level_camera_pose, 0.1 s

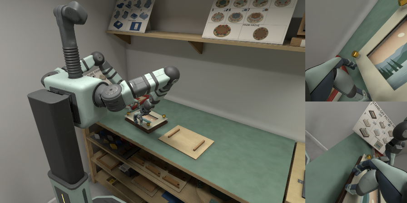R -100 702 1109, -1 100 1, -67 -1 74, 35, tips 12 16 105, 20 63 106, 6 63 105, -8 34 56. L -145 704 1316, -1 100 1, -62 0 -78, 73, tips 7 3 104, 17 -83 105, 6 -83 105, -9 -34 55. Base. Camera 1617, 0 43 90, 100 1 0
R475675527499600501433499574035t500500500i500500500m500500500r500500500 L464676579499600501438500422073t500500500i500500500m500500500r500500500 B500500500

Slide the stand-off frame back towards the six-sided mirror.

R476676527500600500434500575035m499501500r500500499 L466676578500600501437500422074t506501501i502501500r500500499
